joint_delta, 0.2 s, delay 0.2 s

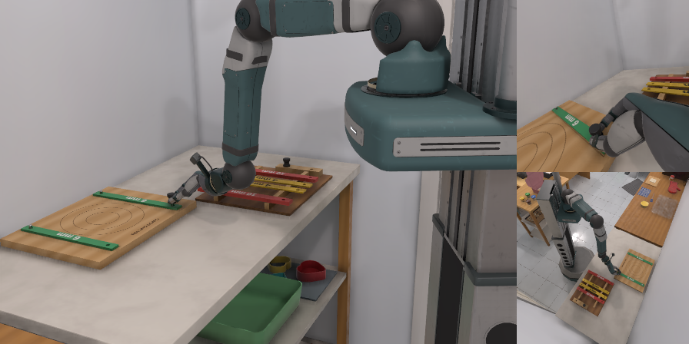R joints 45 84 89 -56 67, 528 -421 46, 82 -4 -57, -5 -100 0, 3, tips 17 34 124, 16 58 125, 6 45 63. Torso joints 817. Base. Camera 279 996 587, 2 -95 -32, -100 -2 -2

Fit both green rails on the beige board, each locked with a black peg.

R500525475502500497t501525490i504476489m500500501 B500500500
